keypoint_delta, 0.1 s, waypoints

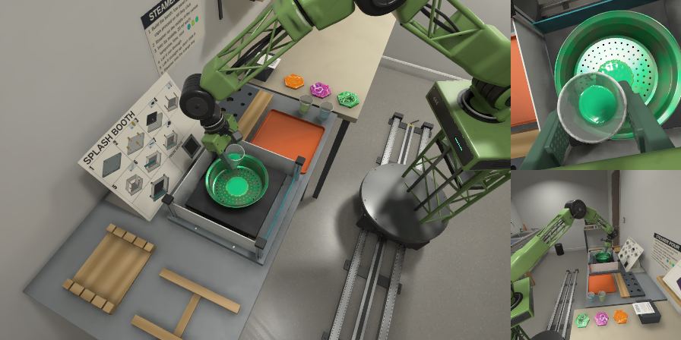R -46 748 509, 36 92 -17, -43 0 -90, 53. Base. Camera 938, 1 84 54, 100 -2 0

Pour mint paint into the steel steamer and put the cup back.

R533492569494501492502502509 B500500500
